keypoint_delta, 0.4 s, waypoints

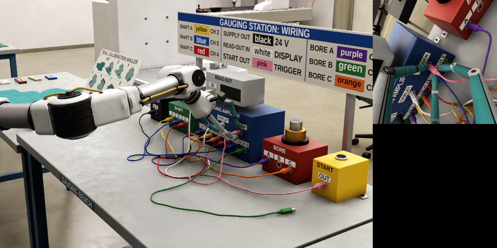R 145 501 1596, 62 67 40, -56 74 -36, 19, tips 0 -22 199, 14 8 200, -9 5 201. Base. Camera 1447, 0 28 96, 100 1 0

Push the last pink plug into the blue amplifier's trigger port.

R502498500489514494510485508t500517495i478488490m521488489 B500500500
